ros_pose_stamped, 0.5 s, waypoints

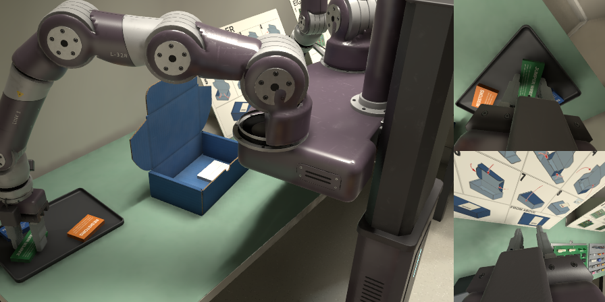R 311 -391 163, 48 -39 -79, 13 -85 50, 30. L 478 428 18, 0 0 -100, 90 43 0, 39. Base. Camera -266 844 701, 46 -72 -52, -84 -54 0
right_pose: {position: {x: 0.3113, y: -0.3914, z: 0.1627}, orientation: {x: 0.936, y: 0.127, z: 0.224, w: 0.239}}
right_gripper: {position: 0.0301}
left_pose: {position: {x: 0.4778, y: 0.4277, z: 0.0182}, orientation: {x: -0.533, y: -0.846, z: 0.002, w: 0.002}}
left_gripper: {position: 0.0390}
base: {forward: 0.0000, left: 0.0000, turn_left: 0.000}

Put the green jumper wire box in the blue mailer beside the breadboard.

right_pose: {position: {x: 0.3113, y: -0.3912, z: 0.1628}, orientation: {x: 0.936, y: 0.127, z: 0.223, w: 0.239}}
left_pose: {position: {x: 0.4335, y: 0.3968, z: 0.0798}, orientation: {x: -0.556, y: -0.831, z: 0.001, w: 0.001}}
left_gripper: {position: 0.0365}
base: {forward: 0.0001, left: 0.0000, turn_left: 0.000}
